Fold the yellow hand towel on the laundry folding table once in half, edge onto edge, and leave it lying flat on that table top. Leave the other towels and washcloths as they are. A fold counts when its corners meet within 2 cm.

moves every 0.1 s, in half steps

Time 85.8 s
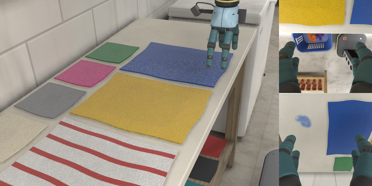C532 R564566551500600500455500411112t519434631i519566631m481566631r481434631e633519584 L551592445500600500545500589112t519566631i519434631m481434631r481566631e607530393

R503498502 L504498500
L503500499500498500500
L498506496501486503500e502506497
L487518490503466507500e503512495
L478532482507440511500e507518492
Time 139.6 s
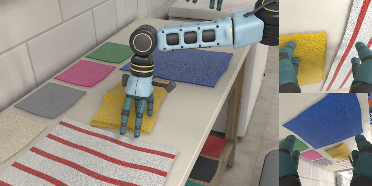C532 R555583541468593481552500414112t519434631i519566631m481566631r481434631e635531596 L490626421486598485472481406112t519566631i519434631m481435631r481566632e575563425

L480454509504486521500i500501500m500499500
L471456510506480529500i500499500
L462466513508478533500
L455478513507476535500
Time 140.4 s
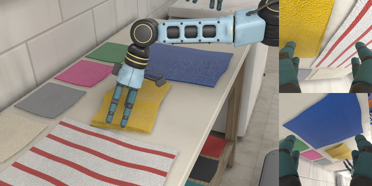C532 R555583541468593481552500414112t519434631i519566631m481566631r481434631e635531596 L477620425461591484498482402112t519566631i519434631m481434631r481566632e575563424

L473534510500488516500
L488532505499494509500
L497524501
L503514499
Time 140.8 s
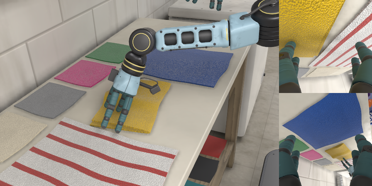C532 R555583541468593481552500414112t519434631i519566631m481566631r481434631e635531596 L473625426456588482505482402112t519566631i519434631m481434631r481566632e574566428

L504508500
hold
L504504500i500501500
L504502498
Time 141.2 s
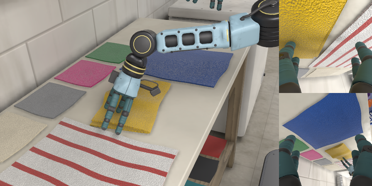C532 R555583541468593481552500414112t519434631i519566631m481566631r481434631e635531596 L474626426455588483505483402112t519566631i519434631m481434631r481566632e574566429

L504502493
L504502489
L505502487
L505502487
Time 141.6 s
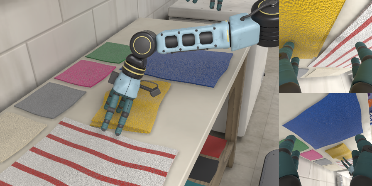C532 R555583541468593481552500414112t519434631i519566631m481566631r481434631e635531596 L473626425455588483505483402112t519566631i519431630m481434631r481566632e574566429

L505500487i500504502
Li500506502
Li500507503
Li500508503
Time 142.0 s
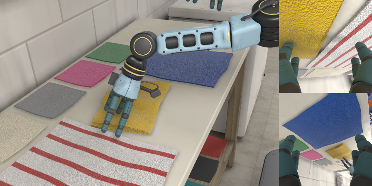C532 R555583541468593481552500414112t519434631i519566631m481566631r481434631e635531596 L474626424455588483505483402112t519566631i519430629m481434631r481566632e574566428

Li500508503
Li500508503
Li500509503
hold
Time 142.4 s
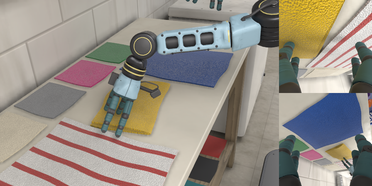C532 R555583541468593481552500414112t519434631i519566631m481566631r481434631e635531596 L474626423455588483505483402112t519566631i519432630m481434631r481566632e574566428

Li500508503
hold
Li500507503
L505484499
L508462498
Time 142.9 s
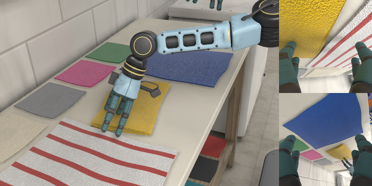C532 R555583541468593481552500414112t519434631i519566631m481566631r481434631e635531596 L474625423455588483505483402112t519566631i519436632m481434631r481566632e574566428

L519430500499502497500
L534402506502506492500i500500501
L557388513507512483500i500496499
L578386521512518477500i500495498
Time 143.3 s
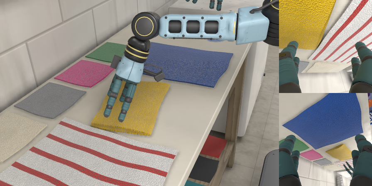C532 R555583541468593481552500414112t519434631i519566631m481566631r481434631e635531596 L478612424459590485501484401112t519566631i519437633m481434631r481566632e577562421

L595394524515522471500i500496498
L605402527516522470500
L613410530515520471500
L618416533514518473500
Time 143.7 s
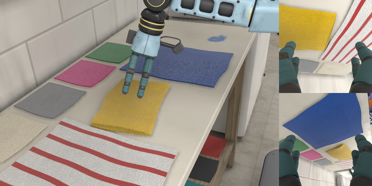C532 R555583541468593481552500414112t519434631i519566631m481566631r481434631e635531596 L493598428470595496489492401112t519566631i519434631m481434631r481566632e582556411

L618426533512516477500
L613436532511516478500
L599450529508512482500
L583462524506510485500
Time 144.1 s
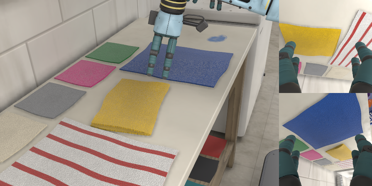C532 R555583541468593481552500414112t519434631i519566631m481566631r481434631e635531596 L510588433480598502481498402112t519566631i519434631m481434631r481566632e589552403

L559476519
L535486511
L518492506
hold
